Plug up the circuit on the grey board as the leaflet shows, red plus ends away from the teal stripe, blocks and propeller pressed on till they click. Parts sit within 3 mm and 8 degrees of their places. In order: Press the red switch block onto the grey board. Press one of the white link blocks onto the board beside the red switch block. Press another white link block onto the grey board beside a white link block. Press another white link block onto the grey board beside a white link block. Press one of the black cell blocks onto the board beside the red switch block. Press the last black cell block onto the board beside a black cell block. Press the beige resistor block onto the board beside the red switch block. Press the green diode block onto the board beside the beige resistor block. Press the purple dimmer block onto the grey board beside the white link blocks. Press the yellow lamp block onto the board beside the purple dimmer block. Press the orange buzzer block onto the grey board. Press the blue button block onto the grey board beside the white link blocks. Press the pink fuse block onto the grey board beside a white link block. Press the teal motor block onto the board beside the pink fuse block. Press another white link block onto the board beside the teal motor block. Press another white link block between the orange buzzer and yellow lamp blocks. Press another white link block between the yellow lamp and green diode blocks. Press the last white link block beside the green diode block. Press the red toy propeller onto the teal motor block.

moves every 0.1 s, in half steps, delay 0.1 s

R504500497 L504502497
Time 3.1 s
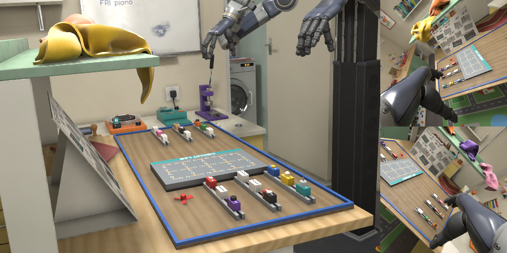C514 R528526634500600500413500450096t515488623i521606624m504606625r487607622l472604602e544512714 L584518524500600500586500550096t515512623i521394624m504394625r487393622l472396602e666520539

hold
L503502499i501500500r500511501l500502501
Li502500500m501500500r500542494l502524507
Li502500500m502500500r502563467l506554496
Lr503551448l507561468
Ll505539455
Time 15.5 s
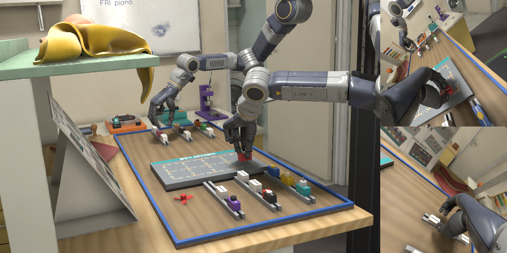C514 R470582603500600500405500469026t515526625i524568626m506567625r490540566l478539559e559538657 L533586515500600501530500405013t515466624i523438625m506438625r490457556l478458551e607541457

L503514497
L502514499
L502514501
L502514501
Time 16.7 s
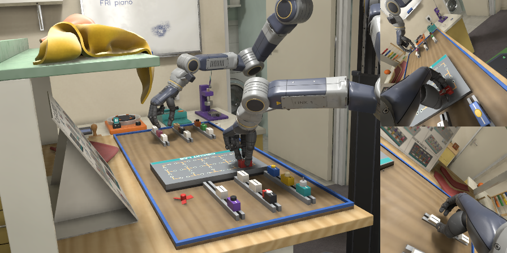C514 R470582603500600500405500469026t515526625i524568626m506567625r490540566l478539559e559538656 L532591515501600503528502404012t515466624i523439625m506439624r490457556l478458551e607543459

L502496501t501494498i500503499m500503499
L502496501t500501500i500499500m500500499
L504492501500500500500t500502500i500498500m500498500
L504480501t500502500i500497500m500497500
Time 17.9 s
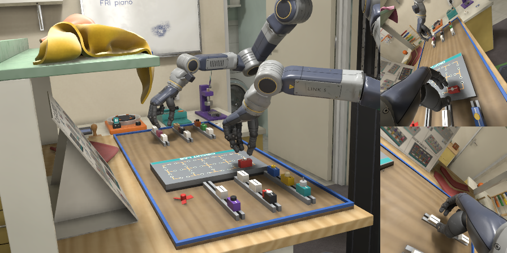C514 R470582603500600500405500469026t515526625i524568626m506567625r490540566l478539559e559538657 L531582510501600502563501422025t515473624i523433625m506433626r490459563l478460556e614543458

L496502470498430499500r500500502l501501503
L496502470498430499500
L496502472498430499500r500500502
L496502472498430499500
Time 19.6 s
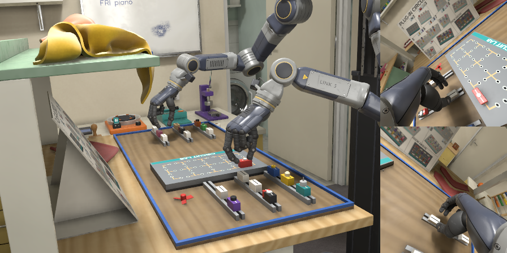C514 R470582603500600500405500469026t515526625i524568626m506567625r490540566l478539559e559538657 L528582495500600500595500530025t515473624i523433625m506433626r490460566l479461559e624559481

L502540499
L501544496499500502500t500495500i500504500m500505500
L502536499i500505500m500506500
L502524499t500495500m500506500
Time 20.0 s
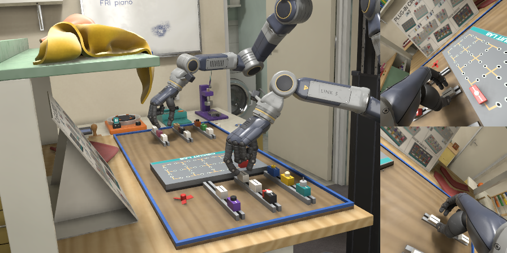C514 R470582603500600500405500469026t515526625i524568626m506567625r490540566l478539559e559538657 L528590495500600500595500530021t515471625i523435625m506436626r490460566l479461559e627560485

L502514499t500495500i500505500m500506500
L502508499t500500499i500505500m500501500
L504506499t500498499i500501500m500502499
Lt501489497i499503498m500505497r500500499l500500499
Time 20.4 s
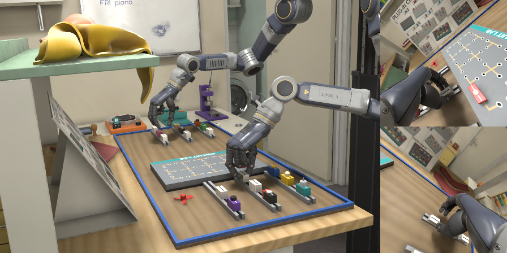C514 R470582603500600500405500469026t515526625i524568626m506567625r490540566l478539559e559538657 L528593495500600500595500530016t515470624i524440626m506439626r490460566l479461559e628561487

Lt502481494i499506497m500509496r500500497l500500497
L502500501t503477492i499509496m500511495l501500497
L502486501r500500497
L502472501t502479493r500500497l501499498
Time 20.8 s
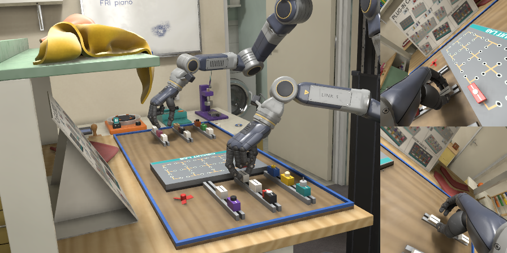C514 R470582603500600500405500469026t515526625i524568626m506567625r490540566l478539559e559538657 L528592495500600500595500530013t515467624i524439625m507440625r490460563l479461557e628561487

L502470501500504500500i498509497l501499498
L501474502500510500500r500500497l500500498e486490469
L498484508500528500500r500500497l500500498
L492496514500546500500
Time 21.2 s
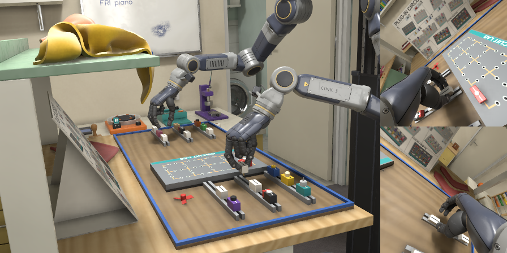C514 R470582603500600500405500469026t515526625i524568626m506567625r490540566l478539559e559538657 L528586496500600500597500524013t516467624i524439625m507440625r490460560l479460554e626560483

L488502520500560500500r500499498l500499498
L487502523502568501500
L487500523502570501500
L487500523502570501500r499499499l500499499
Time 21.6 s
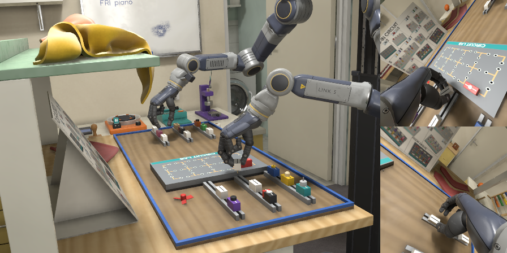C514 R470582603500600500405500469026t515526625i524568626m506567625r490540566l478539559e559538657 L525586500500600500598499479013t516467624i523439625m507440625r490459558l479460552e622554471

L487502523502570501500
L485502523502570501500
L485500523502570501500r500499499
L487500523500570500500
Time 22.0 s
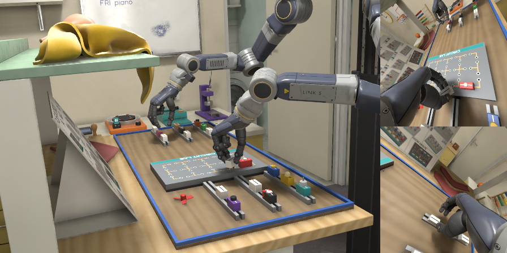C514 R470582603500600500405500469026t515526625i524568626m506567625r490540566l478539559e559538657 L521586505501600500573499432013t516467624i523439625m507440625r490458557l478459551e612544459

L487500523501564502500e432464491
L490500520501556502500e438470499
L494502513502538501500e455480504
L498502508502522501500
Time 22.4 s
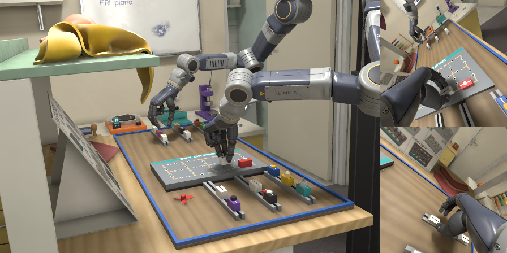C514 R470582603500600500405500469026t515526625i524568626m506567625r490540566l478539559e559538657 L518586510500600500535500406013t516467624i523439625m507440625r490458556l478459551e596536457

hold
L502500501
hold
hold
hold
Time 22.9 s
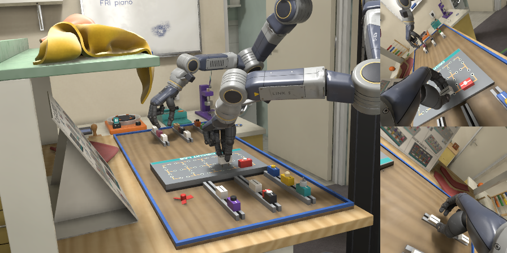C514 R470582603500600500405500469026t515526625i524568626m506567625r490540566l478539559e559538657 L518586511500600500531500405013t516467624i523439625m507440625r490458556l478459551e595535457

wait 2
L504506499498502501500
L505510497497506503500
L503514497499508504500
L502516499
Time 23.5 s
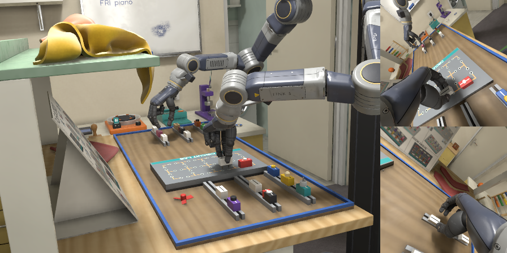C514 R470582603500600500405500469026t515526625i524568626m506567625r490540566l478539559e559537657 L518587510498600499527500404013t516467624i523439625m507440625r490458556l478459551e595536458

L502514501
L502514499
L502514499
L502516501
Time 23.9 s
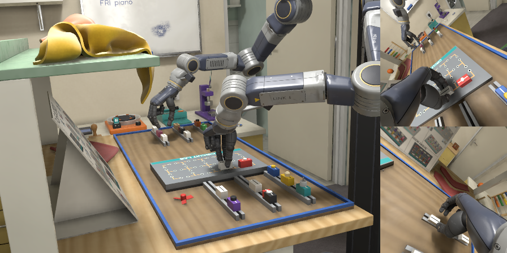C514 R470582603500600500405500469026t515526625i524568626m506567625r490540566l478539559e559537657 L518590510498600499527500404013t516467624i523439625m507440625r490458556l478459551e595537458

L502516501
L504518501
L504522499
L502522499
